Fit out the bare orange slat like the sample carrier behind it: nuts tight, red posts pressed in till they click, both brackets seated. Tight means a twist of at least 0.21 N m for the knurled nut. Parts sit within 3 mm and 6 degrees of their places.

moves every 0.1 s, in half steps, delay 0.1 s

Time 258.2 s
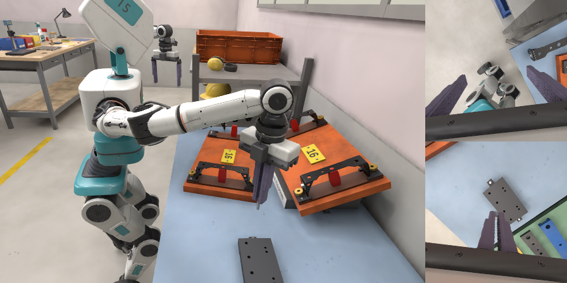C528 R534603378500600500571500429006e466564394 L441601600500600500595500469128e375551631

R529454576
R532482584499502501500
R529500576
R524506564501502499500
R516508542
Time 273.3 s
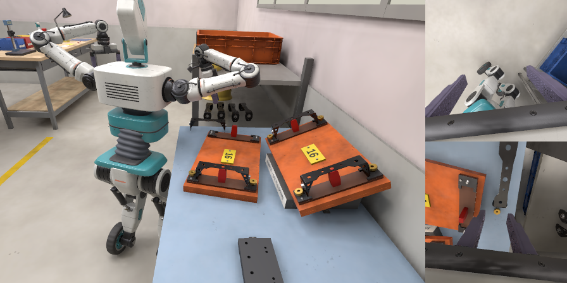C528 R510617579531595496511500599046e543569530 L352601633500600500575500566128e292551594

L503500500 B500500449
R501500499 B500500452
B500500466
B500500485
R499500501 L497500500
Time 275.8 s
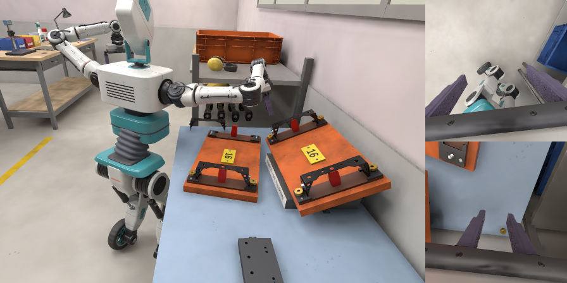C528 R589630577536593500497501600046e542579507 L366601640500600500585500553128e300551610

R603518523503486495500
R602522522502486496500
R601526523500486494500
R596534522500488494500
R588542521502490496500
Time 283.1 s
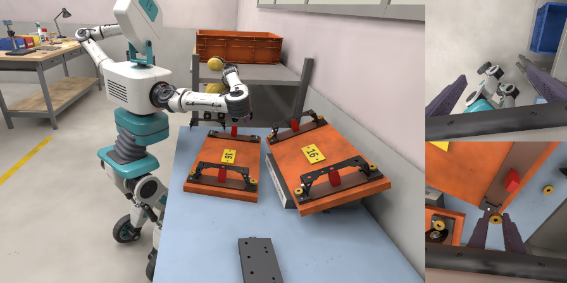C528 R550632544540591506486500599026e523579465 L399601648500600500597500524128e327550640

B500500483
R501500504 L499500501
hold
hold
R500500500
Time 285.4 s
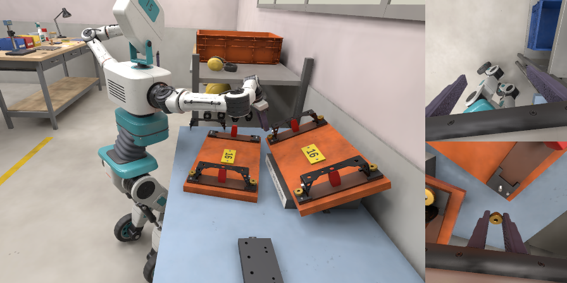C528 R573640549539591513467501595026e525578469 L402601648500600500598500521128e329550642

R482504495
R467508489
R458514486501498501500
R461520486
R469524490
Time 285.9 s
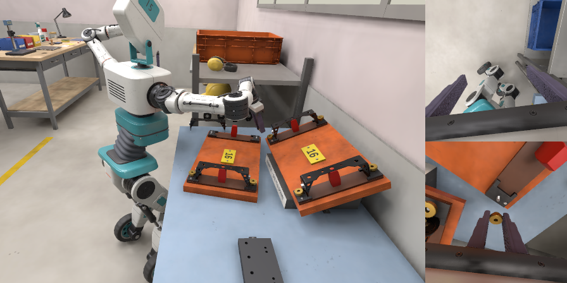C528 R566642547539591514467500594026e522582464 L402601648500600500598500521128e329550642

R485524495
R496520498
R500514500
R500508500
hold
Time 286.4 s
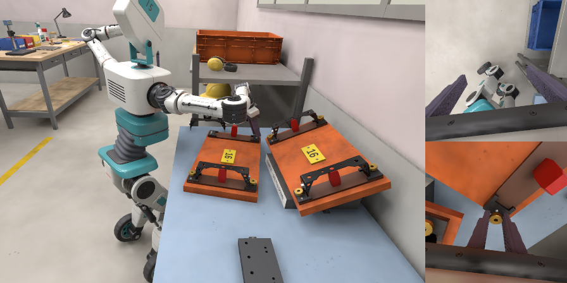C528 R563647546538591514467500594026e522583463 L402601648500600500598500521128e329550642

hold
hold
R500502500e499492499
R500502500500500500513
hold
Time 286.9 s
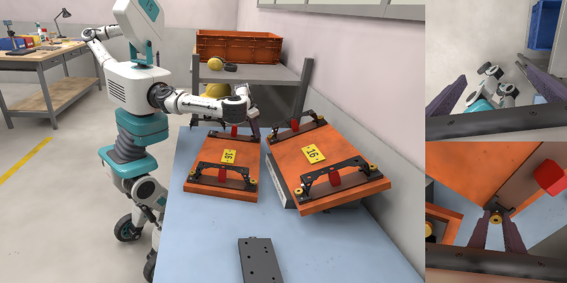C528 R563648546538591514467500594026e522582463 L402601648500600500598500521128e329550642

hold
hold
R500502500
R500502500497492508500
R499502499493484517500
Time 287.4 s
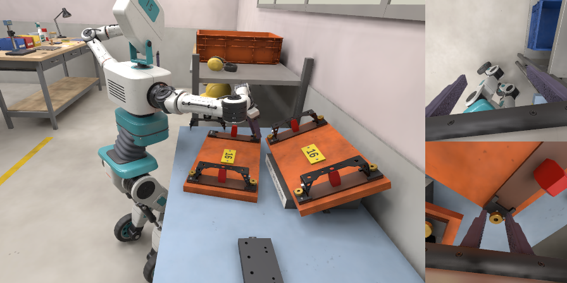C528 R563648546537592514466500594039e522582463 L402601648500600500598500521128e329550642

R500502500490480519500
R500502500490480519500
R500500500490480519500
R500500500489480521500
R500502500487480519500
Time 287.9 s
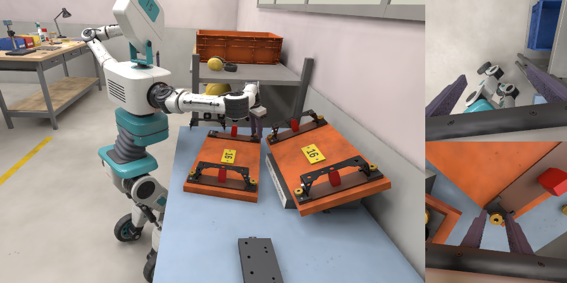C528 R563648545517598510449500586039e525579469 L402601648500600500598500521128e329550642

R500502500486480518500
R500502500486480518500
R500500500488480516500
R500500500492488509500
hold
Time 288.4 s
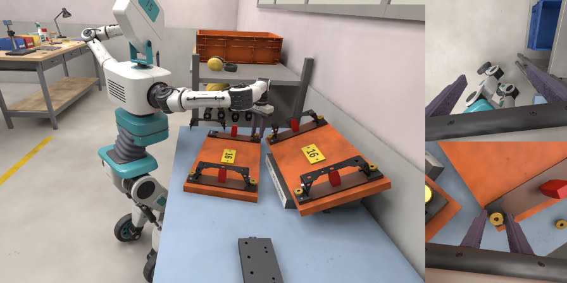C528 R563649546500600500434500575039e529576479 L402601648500600500598500521128e329550642

hold
R500500500501500499461
hold
hold
hold
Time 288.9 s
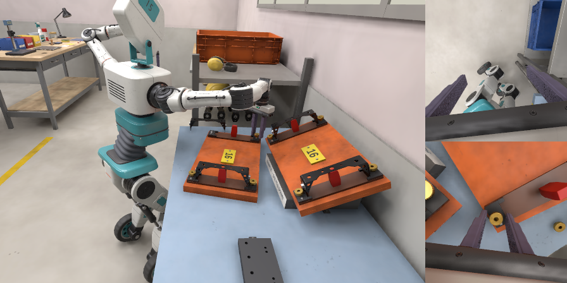C528 R563649546500600500433500574027e529576479 L402601648500600500598500521128e329550642

hold
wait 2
R500500500500508500500
R500500500500544500500
R500500500500584500500e500492503
R500500500500602500500
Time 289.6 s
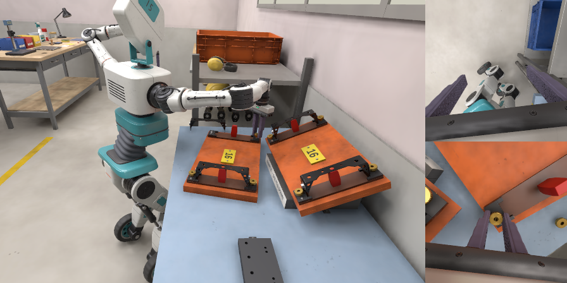C528 R563649546500600500452500588026e529575479 L402601648500600500598500521128e329550642

R500500500500604500500
R500500500500604500500
R500500500500606500500e499492501
R500500500500606500500
R500500500500604500500
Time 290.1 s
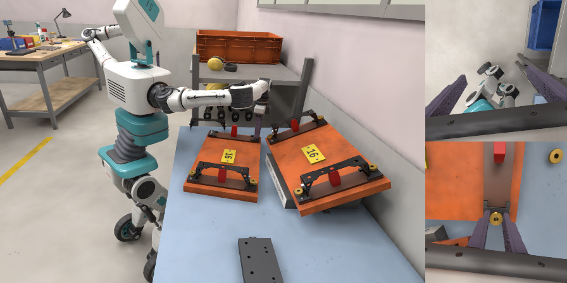C528 R563649546500600500548500588026e529574479 L402601648500600500598500521128e329550642

R500500500500604500500
R500500500500606500500
R500500500500606500500
R500500500500606500500
R500500500500606500500
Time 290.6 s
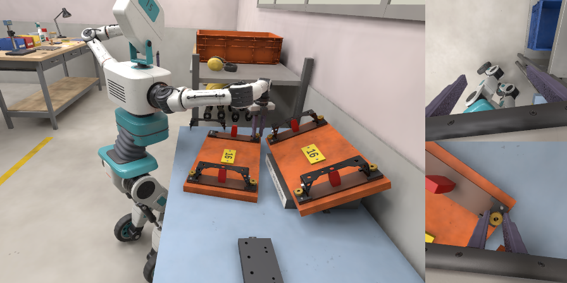C528 R563649546500600500600500507026e529574479 L402601648500600500598500521128e329550642

R500500500500604500500
R500500500500604500500
R500498500500606500500
R500498500500606500500e499492501
R500498500500604500500
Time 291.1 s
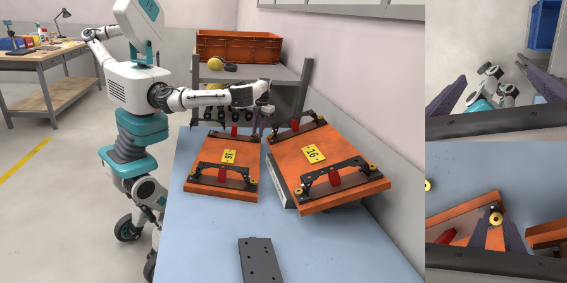C528 R563649546500600500560500420026e529574479 L402601648500600500598500521128e329550642

R500498500500604500500e501504501
R500498500500606500500
R500498500500606500500
R500498500500604500500
R500498500500604500500
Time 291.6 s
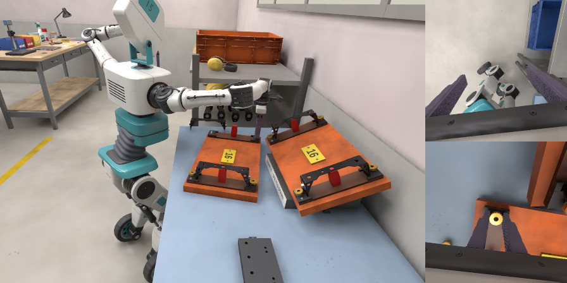C528 R563649546500600500465500406026e529575479 L402601648500600500598500521128e329551642

R500498500500606500500
R500498500500606500500e499490501
R500498500500604500500
R500498500500604500500
R500498500500598500510
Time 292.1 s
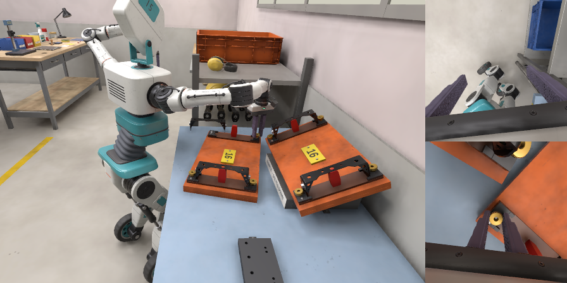C528 R563649546500600500402500479026e529573479 L402601648500600500598500521128e329550642

R500498500500562500508
R500498500500524500500
hold
hold
hold
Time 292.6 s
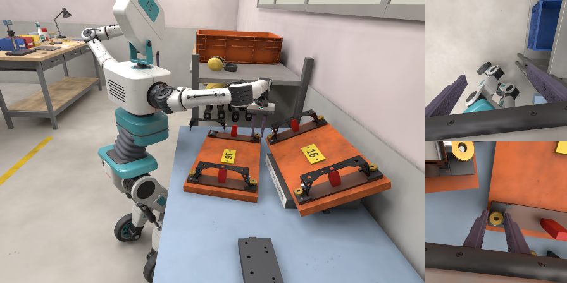C528 R563649546500600500401500517034e529573479 L402601648500600500598500521128e329550642

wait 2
R500500500500454500500e500496503
R500500500500408500500
R500500500500392500500
R500500500500390500500
R500500500500390500500e500500500
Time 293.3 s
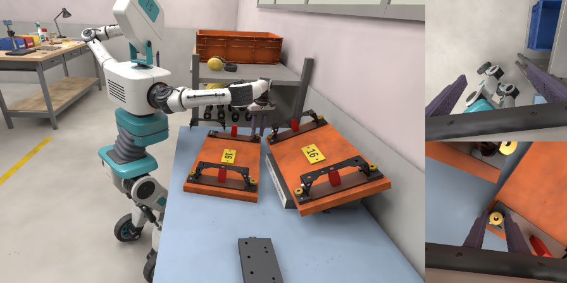C528 R563649546500600500411500454034e529574479 L402601648500600500598500521128e329551642

R500500500500392500500
R500500500500392500500
R500500500500392500500
R500500500500392500500
R500500500500392500500e500500500
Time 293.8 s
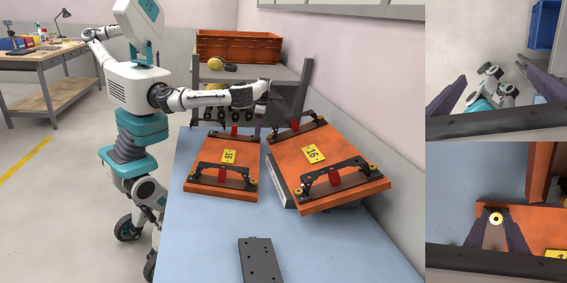C528 R563649546500600500495500400034e529576479 L402601648500600500598500521128e329551642

R500500500500390500500
R500500500500390500500
R500502500500392500500
R500500500501392501500e500498500
R500500500501392501500
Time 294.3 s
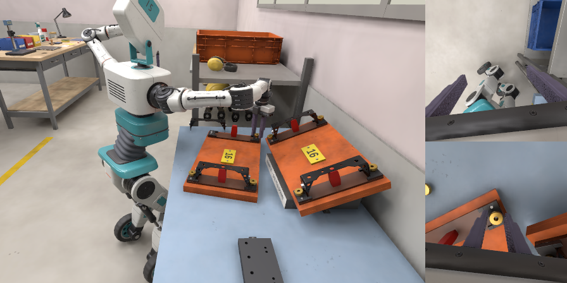C528 R563649546500600500583500445034e529576479 L402601648500600500598500521128e329550642

R500498500500392500500
R500500500500390500500
R500500500500390500500
R500500500500392500500e500500500
R500500500500392500500
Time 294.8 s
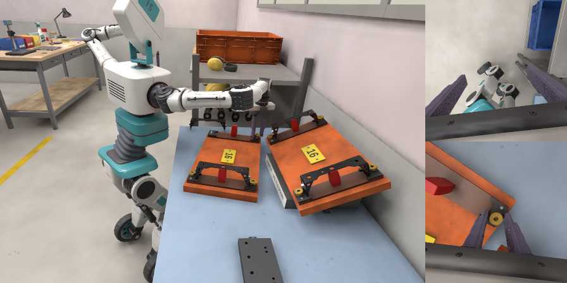C528 R563649546500600500590500544034e529577478 L402601648500600500598500521128e329550642

R500500500500392500500
R499502499499392501500
R500500500499392501500e500496503
R501500501500390500500
R500498500500390500500
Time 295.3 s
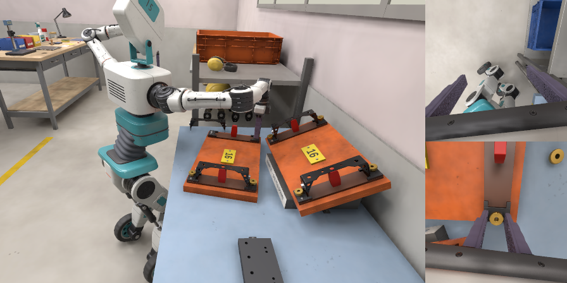C528 R563649546500600500509500600034e529578479 L402601648500600500598500521128e329551642

R499500499500392500500
R500500500500392500500
R500500500500400500466e500498500
R500500500500438500500
R500498500500486500500
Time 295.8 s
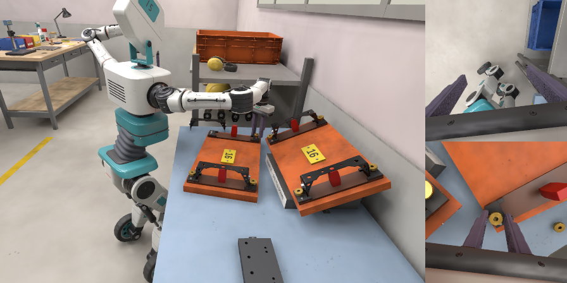C528 R563649545500600500423500564034e529578478 L402601648500600500598500521128e329550642

R500500500500544500500
R501500501500588500500
R500500500500606500500
R500500500500608500500e500492503
R500500500500608500500
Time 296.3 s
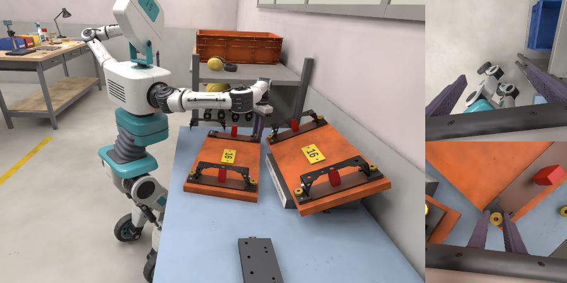C528 R563649546500600500474500597027e529578478 L402601648500600500598500521128e329550642

R500500500500608500500
R500500500500610500500
R501500499500610500500
R501500499500608500500e499490501
R501498499500608500500
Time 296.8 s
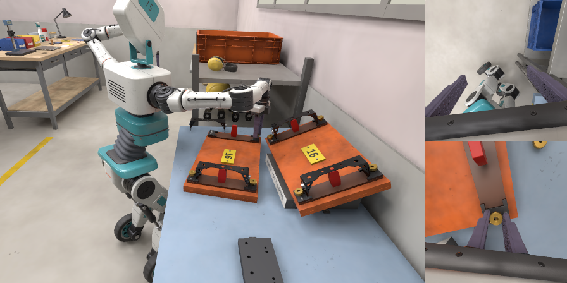C528 R563649546500600500570500572027e529577479 L402601648500600500598500521128e329550642

R501498499499608499500
R501498499499608499500
R500498500500610500500
R499498499500610500500e500492503
R499498499500608500500
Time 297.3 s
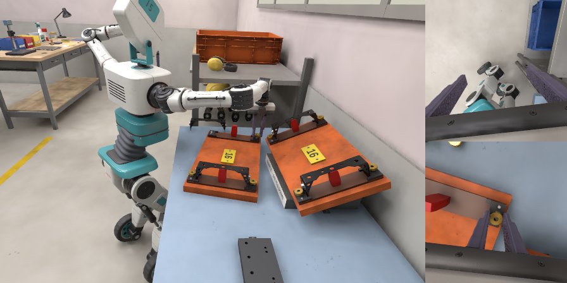C528 R563649546500600500597500477027e529576479 L402601648500600500598500521128e329550642

R499498499500608500500
R499498499500608500500
R499498499499608501500
R499498499499608501500e499490501
R499498499499608499500
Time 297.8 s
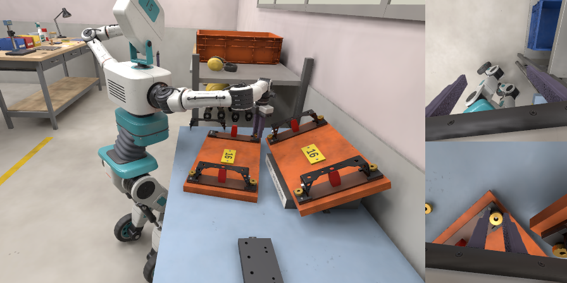C528 R563649546500600500530500405027e529575479 L402601648500600500598500521128e329550642

R499498499499610499500
R499498499500610500500
R497498500499608501500e500490506
R499498501500608500500
R499498501500608500500
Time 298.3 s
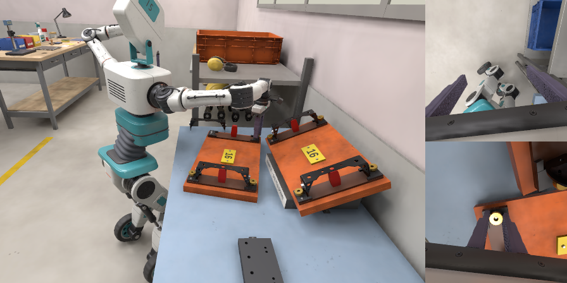C528 R563649545500600500433500425027e529574479 L402601648500600500598500521128e329550642

R499498501500608500500
R499498501500608500500e499492501
R499498501500602500510
R500498500500564500508
R500498500500524500500
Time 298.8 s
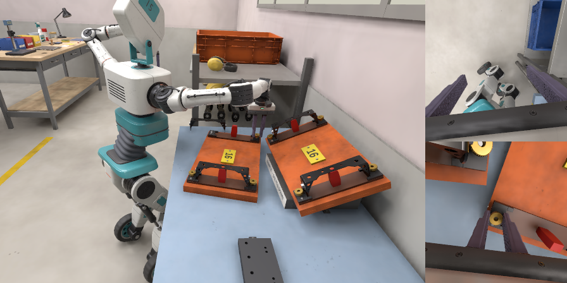C528 R563649545500600500401500513027e529573479 L402601648500600500598500521128e329550642

R500498500
hold
hold
hold
hold
R500500500500454500500
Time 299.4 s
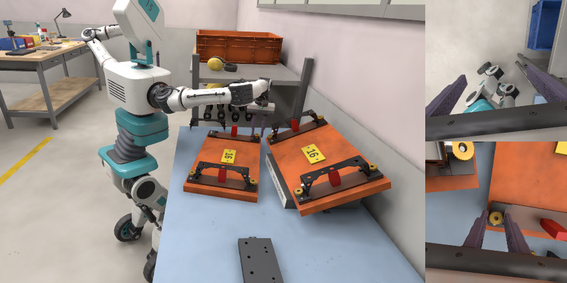C528 R563649546500600500401500517035e529573479 L402601648500600500598500521128e329550642

R500500500500408500500
R500502500500392500500e500502500
R500500500501390501500
R500498500501390501500
R500500500500392500500
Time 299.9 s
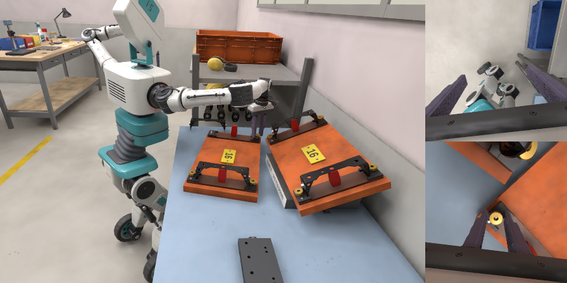C528 R563649546500600500423500436035e529574479 L402601648500600500598500521128e329551642

R500502500500392500500e500500500
R500500500500392500500
R500498500500392500500
R499500499500390500500
R500500500500390500500e499502496
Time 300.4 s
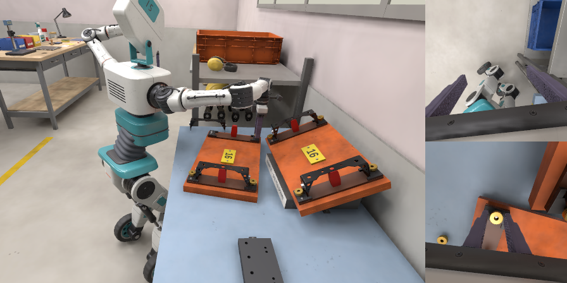C528 R563649546500600500515500401035e529576479 L402601648500600500598500521128e329551642

R500500500500392500500
R500500500500392500500
R500502500501392501500
R501500501501392501500e500500500
R500500500500392500500
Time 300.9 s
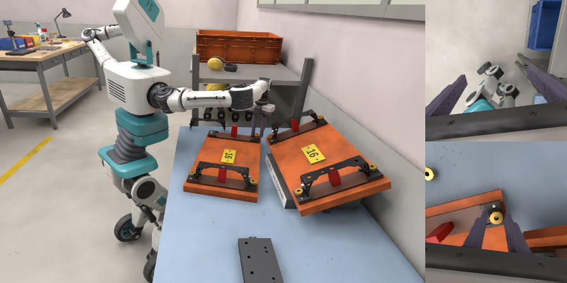C528 R563649546500600500593500463035e529576479 L402601648500600500598500521128e329550642

R500498500500390500500
R499502499500390500500
R500500500500392500500e500500500
R500500500500392500500
R501500501500392500500
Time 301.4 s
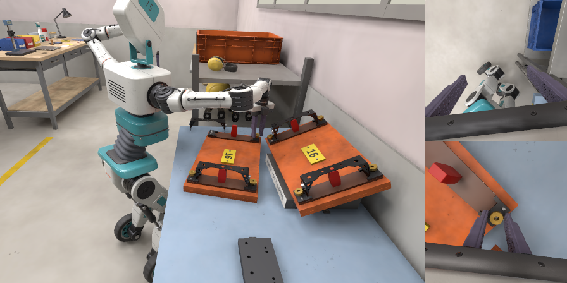C528 R563649546500600500579500561035e529577478 L402601648500600500598500521128e329550642

R501502499499392501500
R500500500500390500500e500500500
R499498501500390500500
R500498500500392500500
R501500499500392500500
